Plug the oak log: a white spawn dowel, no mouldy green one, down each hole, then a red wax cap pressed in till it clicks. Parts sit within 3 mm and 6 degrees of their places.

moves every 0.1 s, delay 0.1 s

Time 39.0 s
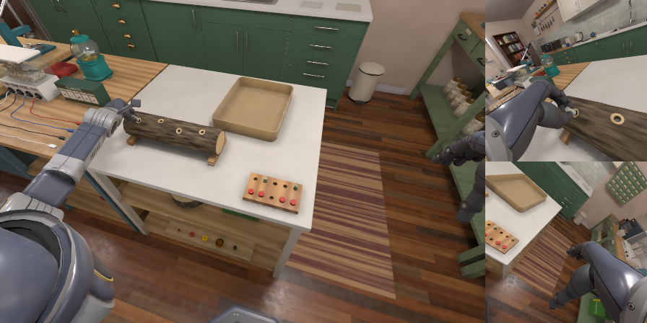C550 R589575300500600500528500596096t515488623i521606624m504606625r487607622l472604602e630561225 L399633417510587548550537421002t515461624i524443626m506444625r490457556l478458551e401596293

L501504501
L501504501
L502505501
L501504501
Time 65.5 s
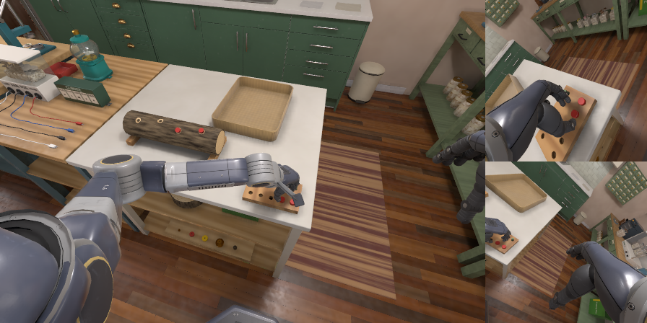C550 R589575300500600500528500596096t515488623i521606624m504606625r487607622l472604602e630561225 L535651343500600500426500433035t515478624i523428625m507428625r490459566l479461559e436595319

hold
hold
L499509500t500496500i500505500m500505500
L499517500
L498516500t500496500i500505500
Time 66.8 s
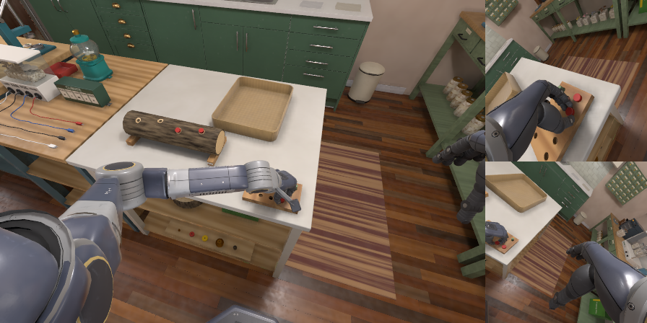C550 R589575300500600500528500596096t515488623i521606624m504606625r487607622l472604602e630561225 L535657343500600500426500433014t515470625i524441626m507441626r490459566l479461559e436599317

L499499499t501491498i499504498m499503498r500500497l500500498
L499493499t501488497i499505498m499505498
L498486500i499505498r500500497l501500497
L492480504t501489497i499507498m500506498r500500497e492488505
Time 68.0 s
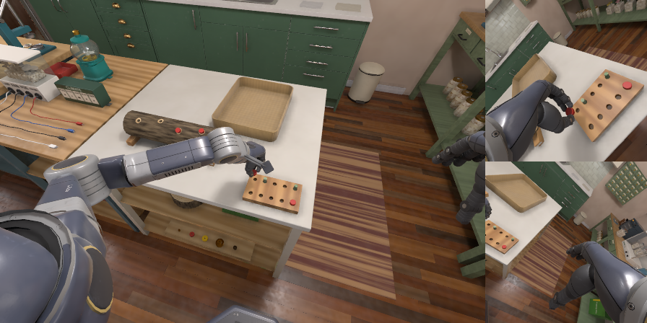C550 R589575300500600500528500596096t515488623i521606624m504606625r487607622l472604602e630561225 L509639360502600501446502416012t515469624i524442625m506442625r490459558l478459553e418591313

L455488528501485500500e482494490
L455489528501486499500e484495490
L455490529501486499500r499499499e487495492
L455491529501485500500e489494494
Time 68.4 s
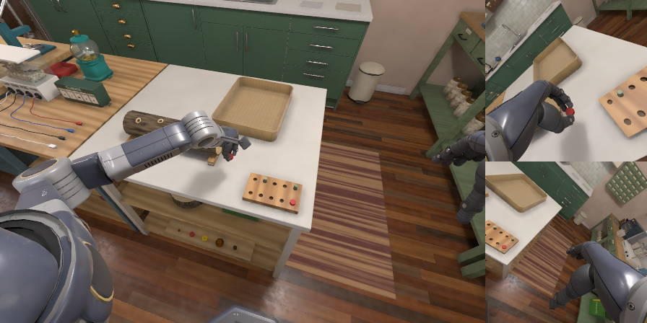C550 R589575300500600500528500596096t515488623i521606624m504606625r487607622l472604602e630561225 L490634373502600502466503406012t515469624i524442625m506442625r490458556l478458551e410588309

L455492528500485500500e491494495
L455492528500485499500e493494496
L454493528501485499500e495494498
L455493528501485500500e497494500
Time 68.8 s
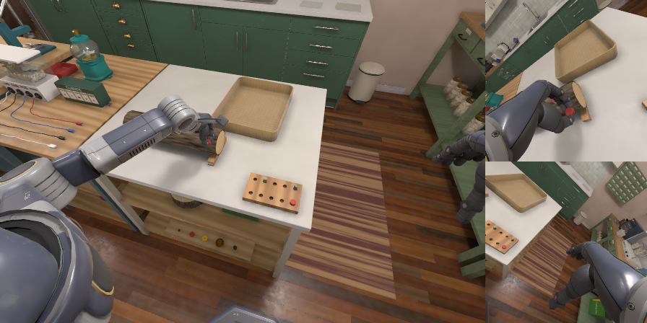C550 R589575300500600500528500596096t515488623i521606624m504606625r487607622l472604602e630561225 L468630388503600503492504400012t515469624i524442625m506442625r489458556l478458551e405585306

L455493529501485500500e499493503
L455494529501485500500e501494504
L455495528501485500500e503494506
L455496529501485499500e505493508
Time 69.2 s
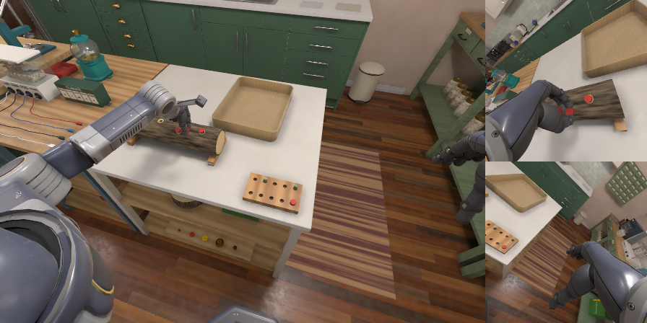C550 R589575300500600500528500596096t515488623i521606624m504606625r487607622l472604602e630561225 L448628401503600505514504401012t515469624i524442625m506442625r489458556l478458551e405582307

L456497529501486499500e508493511
L459499526501487500500e510493512
L464501523501488500500e512494512
L473504517501492500500e511497510
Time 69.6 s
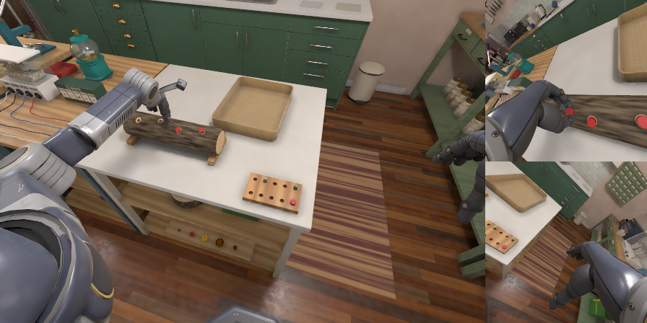C550 R589575300500600500528500596096t515488623i521606624m504606625r487607622l472604602e630561225 L429627413503600506535504406012t515469624i524442625m506442625r489458556l478458551e409579312

L482506511e508499507
L491504505
hold
hold
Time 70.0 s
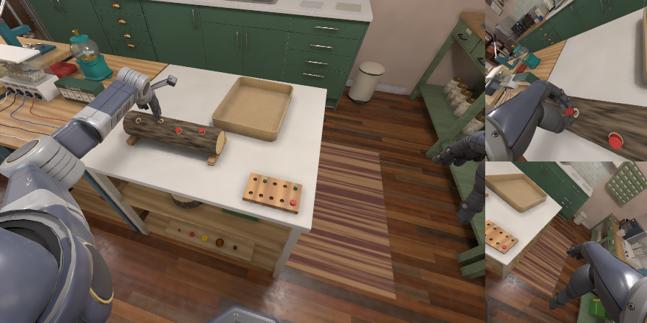C550 R589575300500600500528500596096t515488623i521606624m504606625r487607622l472604602e630561225 L422630418503600506539505408012t515469624i524442625m506442625r489458556l478458551e411579313

hold
hold
hold
L501499499
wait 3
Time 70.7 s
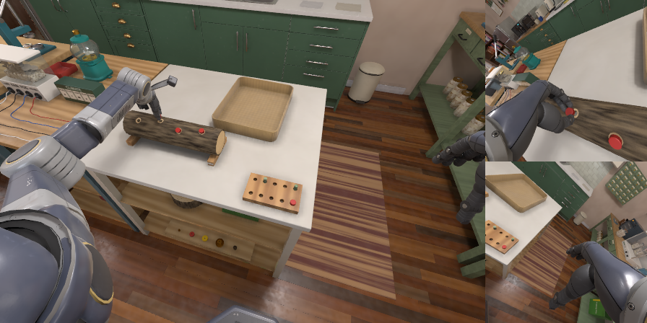C550 R589575300500600500528500596096t515488623i521606624m504606625r487607622l472604602e630561225 L423630418502600507539505408012t515469624i524442625m506442625r489458556l478458551e411579313

L500501499
L500503500
L500504500499500500500
L500504500
L501505500
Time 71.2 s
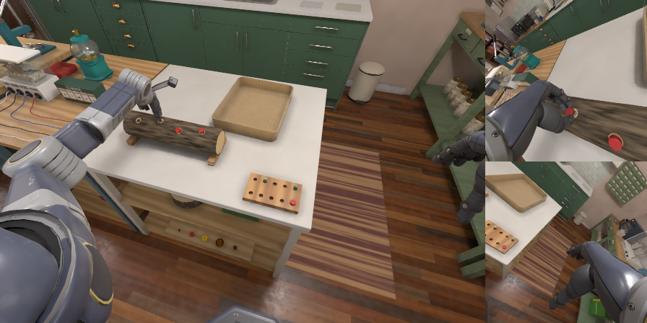C550 R589575300500600500528500596096t515488623i521606624m504606625r487607622l472604602e630561225 L423631418502600506539504408012t515469624i524442625m506442625r489458556l478458551e412579314

L501505500
L500505499
L499506499
L500506499
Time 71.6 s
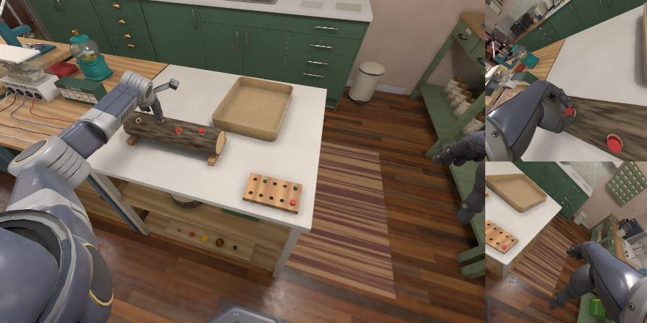C550 R589575300500600500528500596096t515488623i521606624m504606625r487607622l472604602e630561225 L423634419502600506539504408012t515469624i524442625m506442625r489458556l478458551e413581314

L501504499
L501500499
L500497498
hold
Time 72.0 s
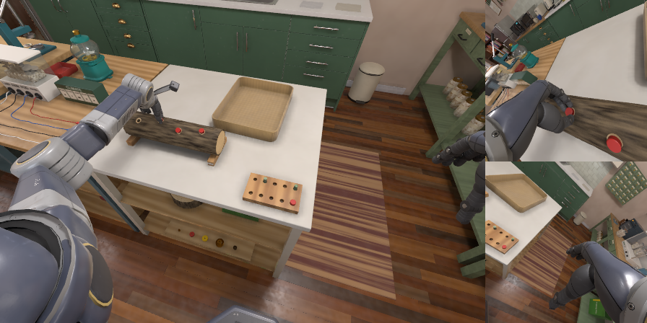C550 R589575300500600500528500596096t515488623i521606624m504606625r487607622l472604602e630561225 L423634419502600506539504408012t514469624i524442625m506442625r489458556l478458551e413581315

L500498499
hold
hold
hold
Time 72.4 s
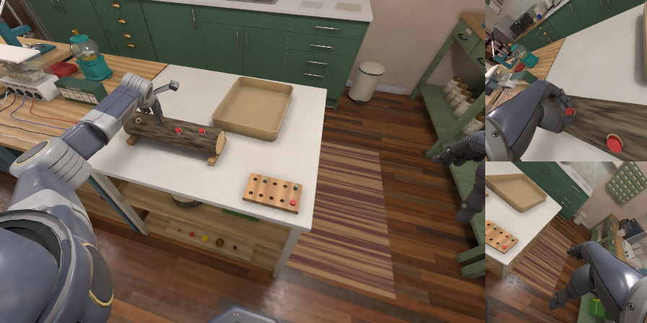C550 R589575300500600500528500596096t515488623i521606624m504606625r487607622l472604602e630561225 L423634419502600506539504408012t514469624i524442625m506442625r489458556l478458551e413581314

hold
Lt501494498i499503499m500502499
Lt500499500i500500501m500501500
Lt500501500i500498500m500498500
Lt500503500i500497500m500497500
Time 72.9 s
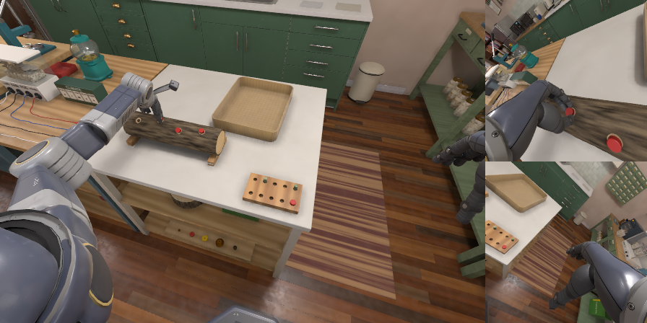C550 R589575300500600500528500596096t515488623i521606624m504606625r487607622l472604602e630561225 L423634419502600506539504408014t514470624i524441626m506441626r489458556l478458551e413581314

Lt500504500i500496499m500496500
Lt500508500i500490500m500490500r500501502l500501501
Lt501507500i500490500m500490500r501503503l501503503
Li500492500m500492500r500502506l500501504
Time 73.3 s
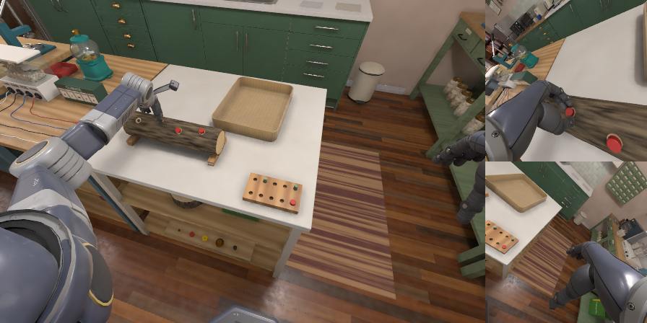C550 R589575300500600500528500596096t515488623i521606624m504606625r487607622l472604602e630561225 L423634419502600506539504408023t514474624i524436625m506436625r490458556l478459551e413581314

Lr500501504l501501503
Lr500500503l500500502
L500498499r500500502l500500503
L500497499r500500502l500500503
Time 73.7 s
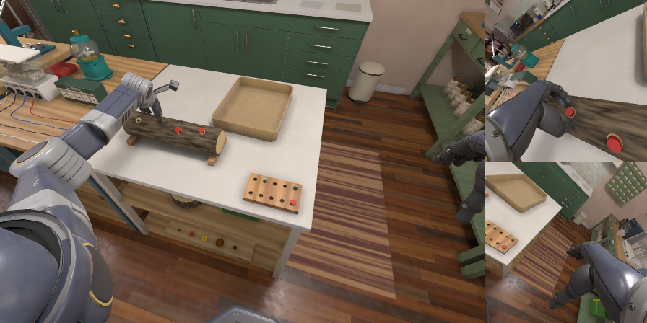C550 R589575300500600500528500596096t515488623i521606624m504606625r487607622l472604602e630561225 L423634419502600506539504408035t515479624i524428625m506428625r490460561l478460555e413581314

L500494498r500500502
L500490498r500500502l501500502
L505488494500502501500r500500502
L515489488499505501500r500500502
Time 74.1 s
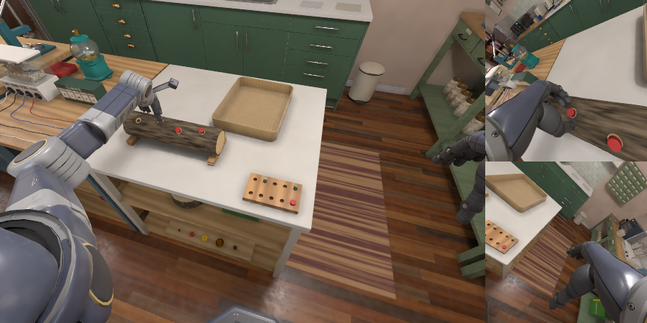C550 R589575300500600500528500596096t515488623i521606624m504606625r487607622l472604602e630561225 L423631419502600506539504408036t515479624i524428625m506428625r490460564l478461558e412580314

L527492481499509500500e490500492
L537496475500512500500e488503489
L542499471500513500500
L544501471499514500500
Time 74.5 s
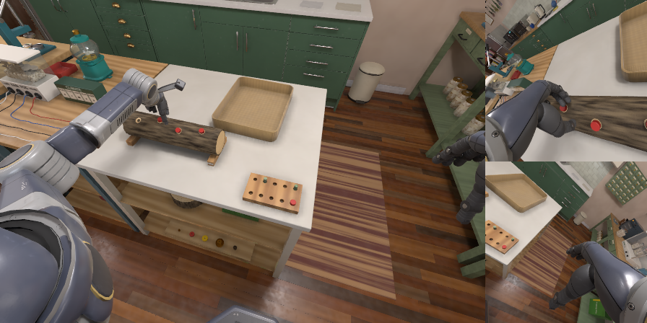C550 R589575300500600500528500596096t515488623i521606624m504606625r487607622l472604602e630561225 L436628410502600505525504403036t515479624i524428625m506428626r490460566l479460559e407581309

L544503471499514501500e498507495
L545505471499514501500e499506496
L544504472499514500500e501506498
L543505472499514500500e503507499
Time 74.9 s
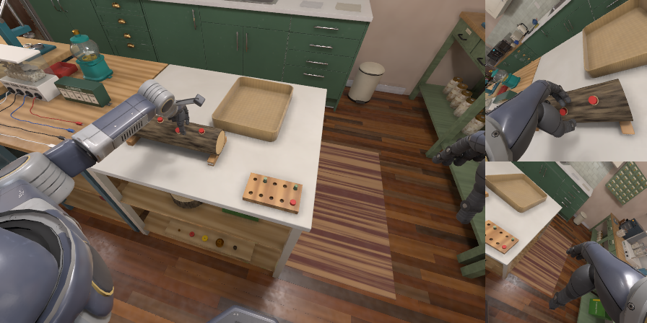C550 R589575300500600500528500596096t515488623i521606624m504606625r487607622l472604602e630561225 L453630399502600504506504400036t515479624i524428625m506428626r490460566l479460559e406584307

L543505471500514500500e504506501
L544505471500514500500e506505503
L544506472499514500500e508505505
L543507472499514500500e510505506
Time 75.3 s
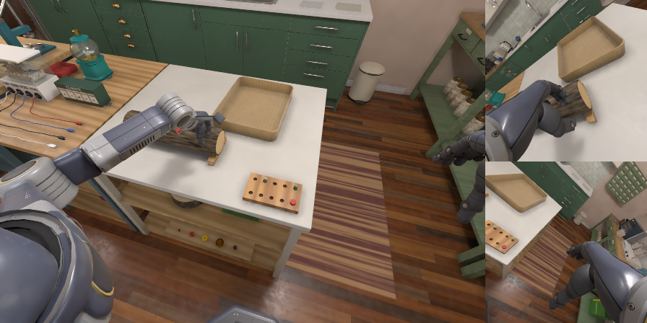C550 R589575300500600500528500596096t515488623i521606624m504606625r487607622l472604602e630561225 L472632386502600503485504401036t515479624i524428625m506428626r490460566l479460559e407586307

L543507472499514500500e512505507
L543507471500514501500e514505508
L544507471500514501500e516505510
L543507472499514500500e517504511
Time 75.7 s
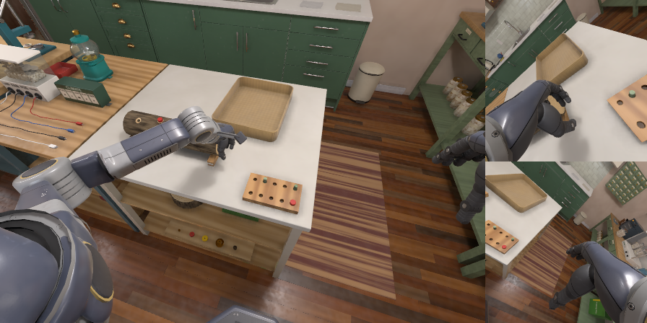C550 R589575300500600500528500596096t515488623i521606624m504606625r487607622l472604602e630561225 L494636372501600502462502408036t515479624i524428625m506428626r490460566l479460559e414590311

L543508472499514500500e519504511
L543509472500514500500e521504511
L543509472500514500500e523504511
L542509472500514500500e525503512
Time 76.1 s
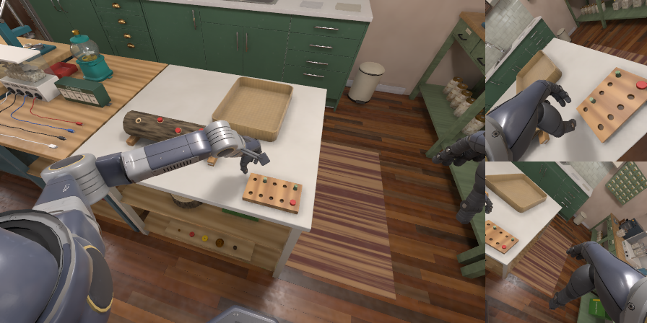C550 R589575300500600500528500596096t515488623i521606624m504606625r487607622l472604602e630561225 L513640360501600501443501418036t515479624i524428625m506428626r490460566l479460559e423591316

L542510472499514500500
L542511472499514500500
L540511474500512500500
L536512476500510500500e530504507
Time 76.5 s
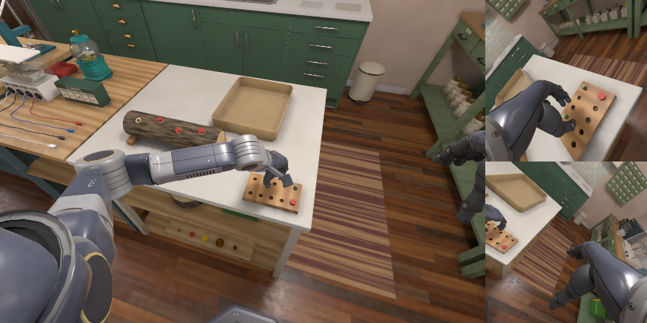C550 R589575300500600500528500596096t515488623i521606624m504606625r487607622l472604602e630561225 L529644350500600500429500430036t515479624i524428625m506428626r490460566l479460559e432592319

L529512480500507500500e525503505
L520512486e519505501
L511509492
L503504496
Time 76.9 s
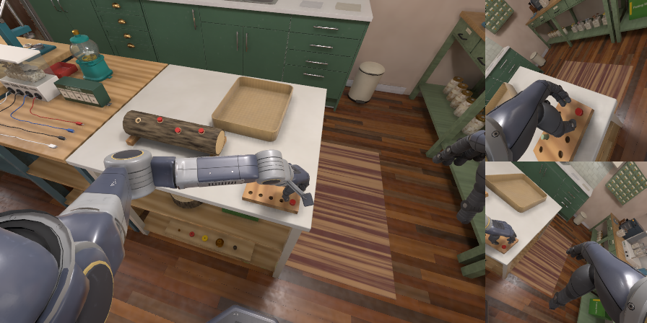C550 R589575300500600500528500596096t515488623i521606624m504606625r487607622l472604602e630561225 L543650341499600500421499438036t515479624i524428625m506428626r490460566l479460559e444595321

hold
hold
hold
hold
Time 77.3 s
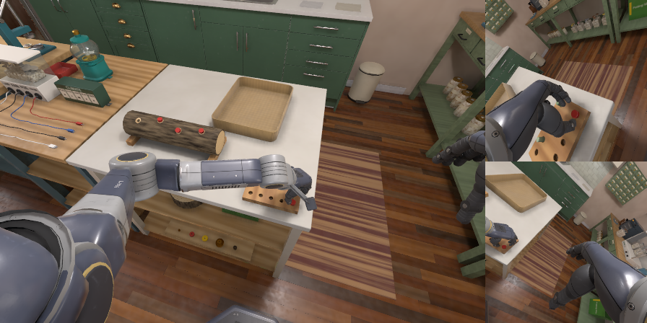C550 R589575300500600500528500596096t515488623i521606624m504606625r487607622l472604602e630561225 L543651340500600500422500438036t515479624i524428625m506428626r490460566l479460559e444595321

hold
L498499500
hold
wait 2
L499508499t500495500i500505500m500505500
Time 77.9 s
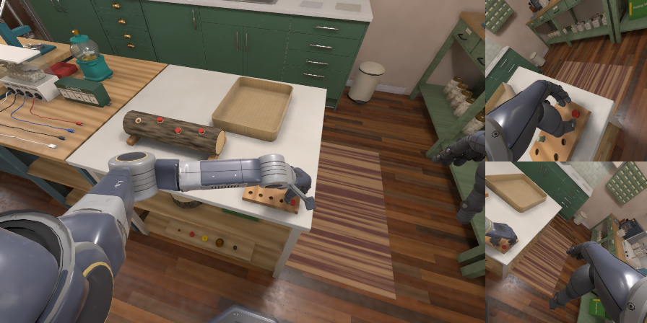C550 R589575300500600500528500596096t515488623i521606624m504606625r487607622l472604602e630561225 L543651340500600500422500438036t515479624i524428625m506428626r490460566l479460559e443595321

L498516498
L498516498i500505500m500505500
L499511499t500496500i500506500m500506500
L499505499t500496500i500505500m500505500
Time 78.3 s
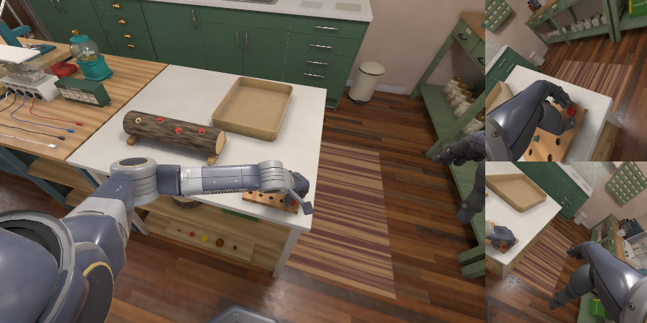C550 R589575300500600500528500596096t515488623i521606624m504606625r487607622l472604602e630561225 L543657340500600500422500438025t515474624i524434626m506434626r490460566l479460559e444598319

Lt500496500i500506500m500506500
L499499499t500496500i500506500m500506500
Lt500496500i500506500m500506500
Lt500496500m500503500
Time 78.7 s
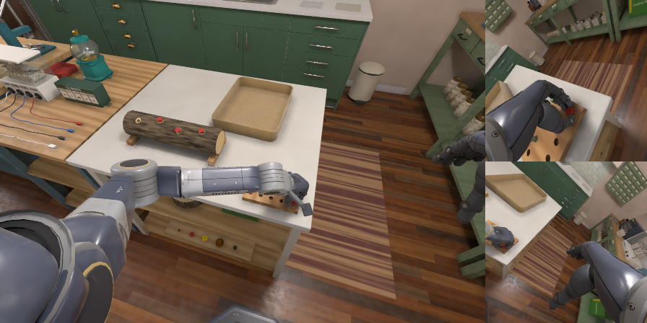C550 R589575300500600500528500596096t515488623i521606624m504606625r487607622l472604602e630561225 L543657340500600500422500438014t515470625i524441626m506441626r490460566l479460559e444599319

Lt500497499i499502499m500502499
Lt501492497i499503498m500503497r500499498l500500499
L499499499t501488496i498505497m500505496r500500497l500500497
L499493499m500505498l501500497
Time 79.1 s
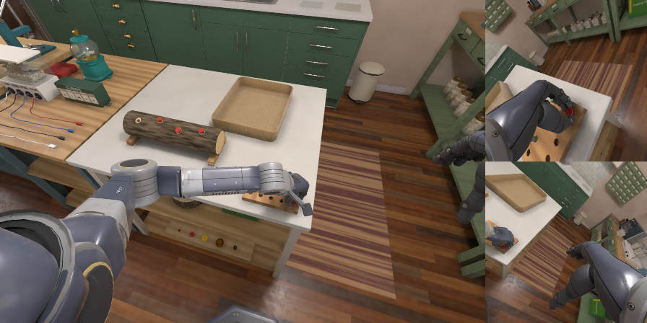C550 R589575300500600500528500596096t515488623i521606624m504606625r487607622l472604602e630561225 L543657340500600500422500438013t515469624i524441625m506441625r490460564l478460558e444599319

L498486500i499506498r500500497
L490480504r500500497l501499498e491488506
L481477508500499500500l500500498
L468477515501495498500r500500497l500500498
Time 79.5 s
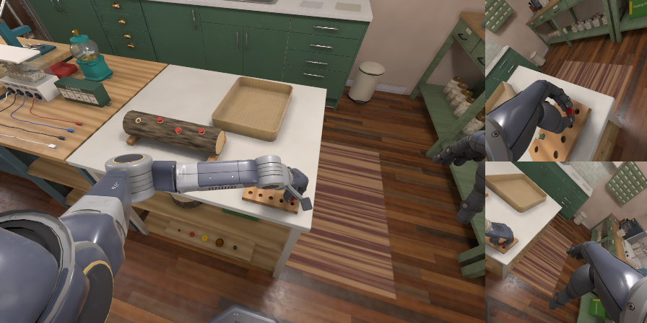C550 R589575300500600500528500596096t515488623i521606624m504606625r487607622l472604602e630561225 L540651341500600500422500438012t515469624i524441625m507442625r490460561l479460555e442596320

L457479520502490497500l500500498
L451483522503487496500e459499484
L450485522503486496500r500499498l500499498e460499481
L450487523502486496500e464500479
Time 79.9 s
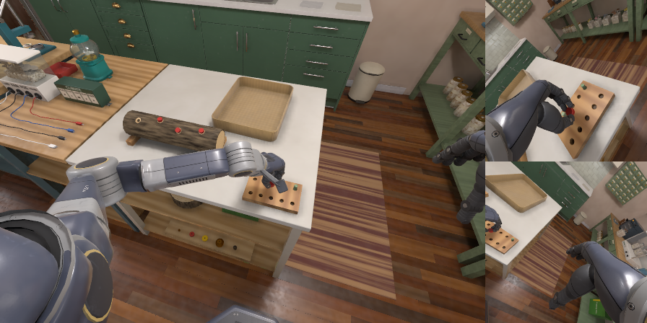C550 R589575300500600500528500596096t515488623i521606624m504606625r487607622l472604602e630561225 L520642352505600505435507425012t515469624i524442625m507442625r490460558l479460553e422594314

L451489523502486496500e467501477
L451490524503486496500r500499499l500499499e470501476
L450491524503486496500e473501475
L450491523503486496500e476501475
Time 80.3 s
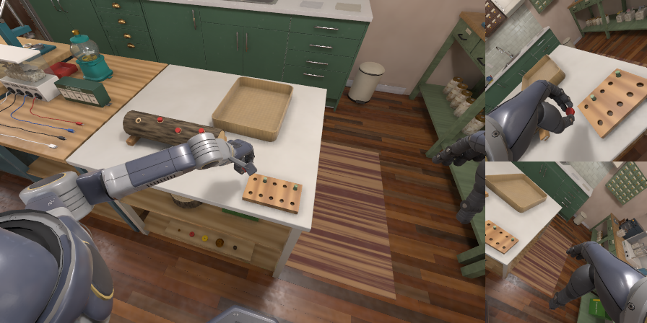C550 R589575300500600500528500596096t515488623i521606624m504606625r487607622l472604602e630561225 L501638362510599509451513414012t515469624i524442625m507442625r490459557l478459552e411595306

L450491523503487496500r499499499e480500477
L450492523503487496500e483500478
L450493524503486496500e486500480
L451494524503486496500e489501482
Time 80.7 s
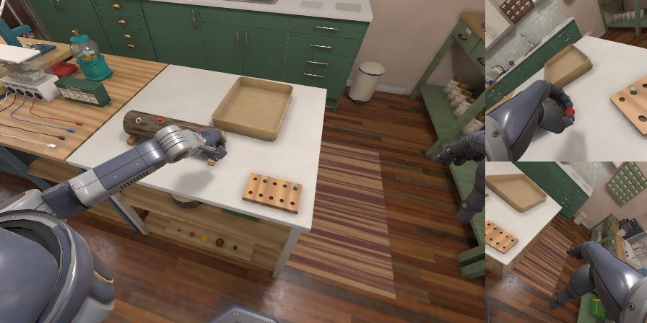C550 R589575300500600500528500596096t515488623i521606624m504606625r487607622l472604602e630561225 L477634374514598517473520406012t515469624i524442625m507442625r490458556l478458551e400595292

L451494523503486496500e492501485
L451494523503486496500e493501487
L450494524503486496500e495500490
L450495524503486496500e497500493
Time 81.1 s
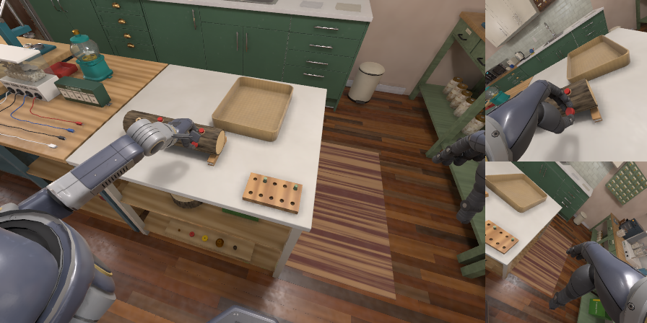C550 R589575300500600500528500596096t515488623i521606624m504606625r487607622l472604602e630561225 L458632384516596523492524403012t515469624i524442625m507442625r490458556l478458551e397595287

L451495523503486496500e498500496
L451496523503486496500e499500498
L451496524503486496500e501500502
L451496524503486496500e502499505
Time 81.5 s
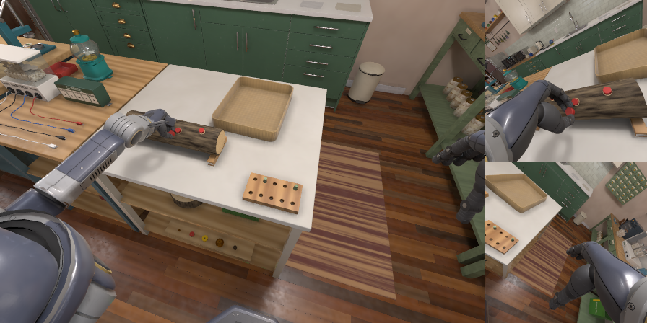C550 R589575300500600500528500596096t515488623i521606624m504606625r487607622l472604602e630561225 L434630397517594531517528406012t515469624i524442625m507442625r490458556l478458551e395595285

L452497524503486496500e503498508
L452498524503486497500e504498511
L453499524503486497500e505497513
L457500524503487497500e506495515
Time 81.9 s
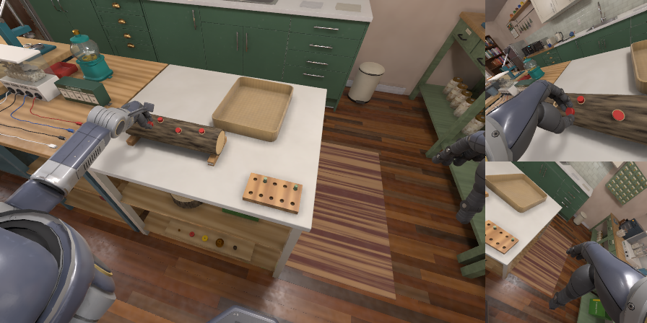C550 R589575300500600500528500596096t515488623i521606624m504606625r487607622l472604602e630561225 L412629408515591538538530413012t515469624i524442625m507442625r490458556l478458551e397593289

L461502522503489497500
L471504517502493498500
L482505512i499505499m499506497r500499499
L492503506
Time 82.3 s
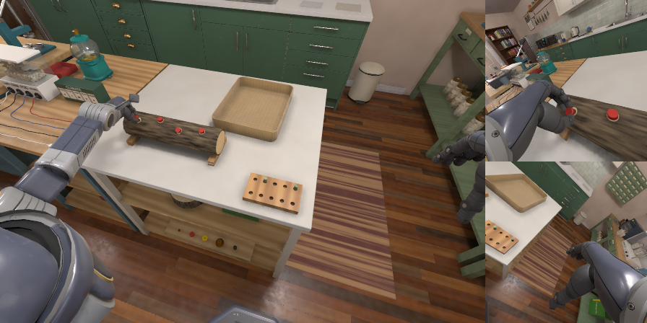C550 R589575300500600500528500596096t515488623i521606624m504606625r487607622l472604602e630561225 L400631416514590541548530418012t515469624i524442625m507442625r490458556l478458551e399592294

hold
L500499499
hold
hold
L501501500501500500500
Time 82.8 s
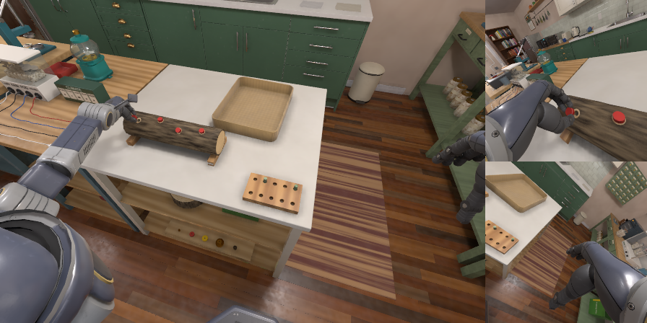C550 R589575300500600500528500596096t515488623i521606624m504606625r487607622l472604602e630561225 L398631418513590542548531418012t515469624i524442626m506442625r490457556l478458551e400591296

L502503501502500499500
L502503501502501498500m500504498
L501503501
L500504501
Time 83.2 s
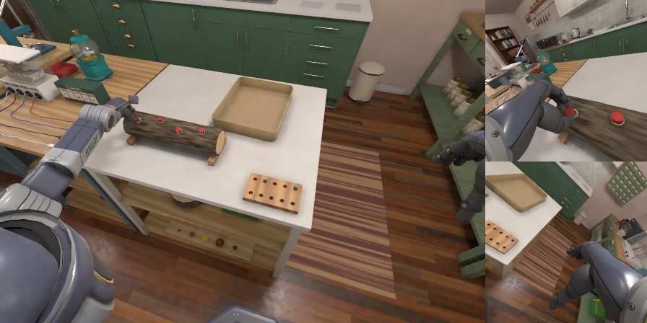C550 R589575300500600500528500596096t515488623i521606624m504606625r487607622l472604602e630561225 L399633418515589543548532418012t515469624i524442626m506442625r490457556l478458551e400592296

L501505501
L501505502
L501504502
L501504501
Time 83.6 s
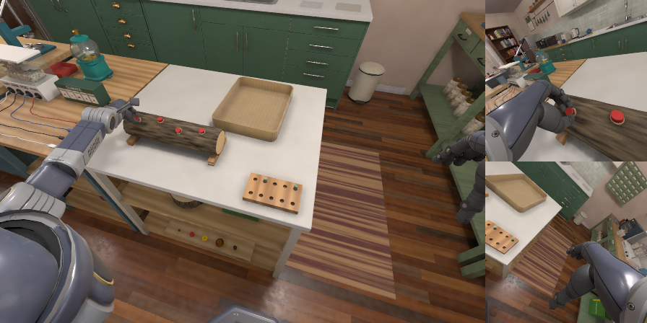C550 R589575300500600500528500596096t515488623i521606624m504606625r487607622l472604602e630561225 L399635419515589543548532418012t515469624i524442626m506442625r490457556l478458551e402592297

L501503500
L501499499
L500497497
L500497498
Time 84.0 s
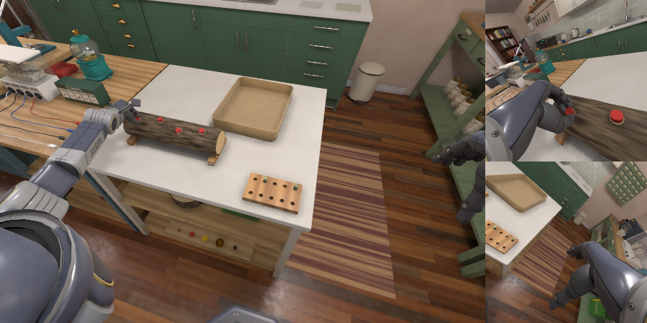C550 R589575300500600500528500596096t515488623i521606624m504606625r487607622l472604602e630561225 L400636420515589543548532418012t515468624i524441626m506442625r490457556l478458551e402593297

L500498498
hold
hold
hold
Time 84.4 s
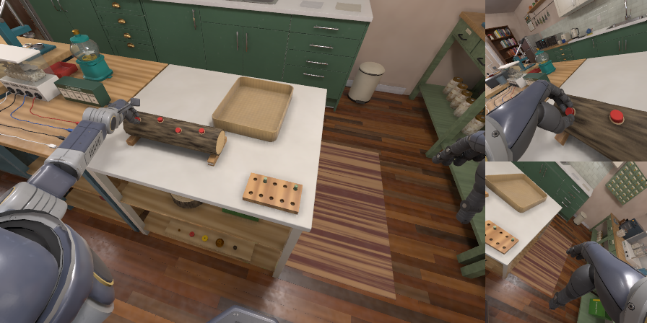C550 R589575300500600500528500596096t515488623i521606624m504606625r487607622l472604602e630561225 L399636419515589543548532418012t515468624i524441626m506442625r490457556l478458551e402593297

hold
L501499499
hold
hold
Lt500492498i499504498m500503499
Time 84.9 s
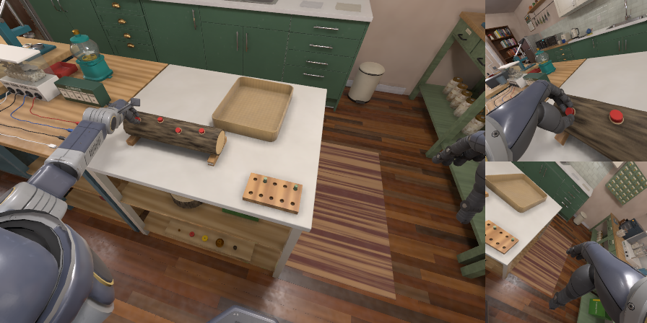C550 R589575300500600500528500596096t515488623i521606624m504606625r487607622l472604602e630561225 L400636419515589543548532418012t515468624i524441626m506442625r490457556l478458551e402593297

Lt500497500i500501500m500501500
Lt500501500i500499500m500499500
L501498498t500502500i500498500m500498500
Lt500503500i500497500m500497500
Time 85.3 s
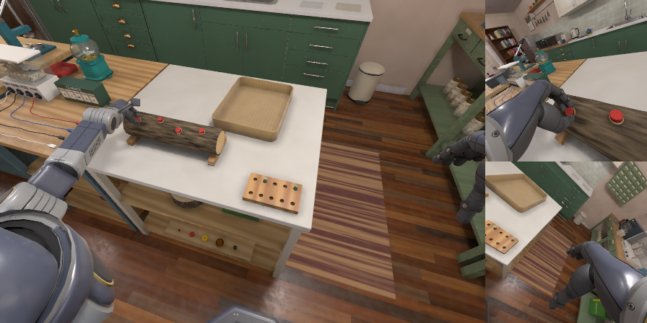C550 R589575300500600500528500596096t515488623i521606624m504606625r487607622l472604602e630561225 L400635419515589543548532418014t515469624i524440626m506440625r490457556l478458551e402593297

Lt500504500i500496500m500496500
L500499499t500506500i500491500m500491500r500502504l501502503
Lt500504500m500493500r500501503l500501503
Lr500502507l501502505
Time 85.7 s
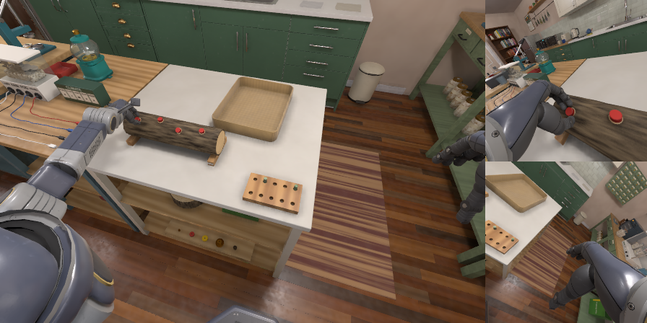C550 R589575300500600500528500596096t515488623i521606624m504606625r487607622l472604602e630561225 L400635419515589543548532418023t515473624i524436626m506436625r490458556l478459552e402593297

Lr500501504l500501504
Ll500500502
L500498498r500500502l500500502
L500496497i500501500r500500502
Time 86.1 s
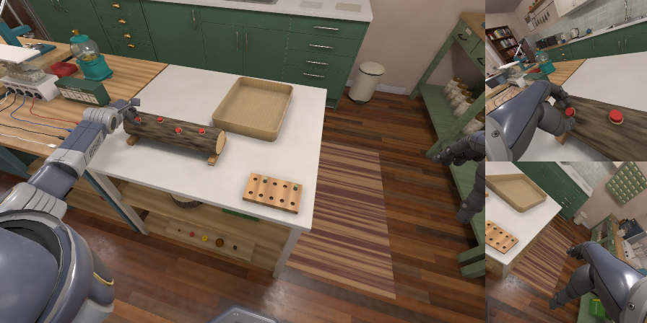C550 R589575300500600500528500596096t515488623i521606624m504606625r487607622l472604602e630561225 L400635419515589543548532418030t515476624i524430626m506431625r490460562l478460557e402593297

L499493496r500500502
L499489494r500500502l501500502e494495496
L498486493r500500502
L498486493
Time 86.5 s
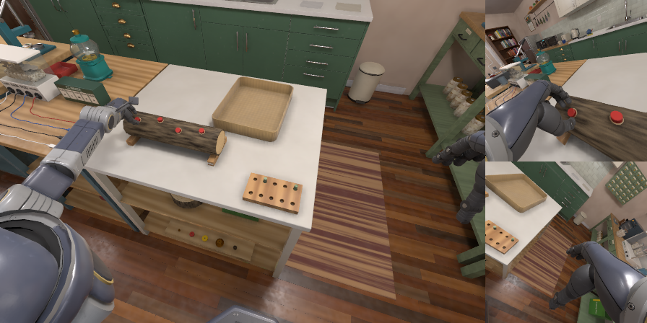C550 R589575300500600500528500596096t515488623i521606624m504606625r487607622l472604602e630561225 L399632418515589543548532418030t515476624i524431626m506431625r490460565l479461559e399591295

L500491495
hold
hold
hold
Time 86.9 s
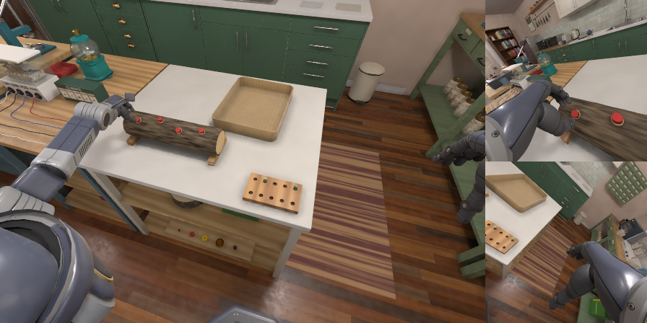C550 R589575300500600500528500596096t515488623i521606624m504606625r487607622l472604602e630561225 L399629416515589543548532418030t515476624i524431626m506431625r490460566l479460559e398591294

Lt505498501i500495500m500499500
Lt529485498i501481501m501488503r500501505l500501501
Lt548465485i502453493m500458502r498491535l499500516
Lt547447468i502436475m499439493r494449554l492480540
L500499499t522440456i501449474m498432475r493405533l483437538
